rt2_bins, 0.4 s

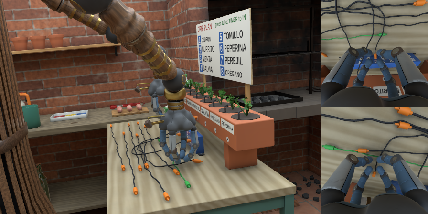R 611 -305 43, 0 0 -100, 53 85 0, 26, tips 0 -22 179, 23 0 179, 0 23 179, -23 0 179. L 627 -8 127, 7 0 -100, -66 75 -5, 26, tips 0 23 179, 23 0 179, 0 -22 179, -23 0 179. Base. Camera 402 -1271 434, 15 97 -20, 98 -17 -9

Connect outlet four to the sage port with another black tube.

0 147 136 119 127 128 102 221 128 128 128 128 128 128 128 128 128 128 128 128 128 128 128 128 128 128 221 128 128 128 128 128 128 128 128 128 128 128 128 128 128 128
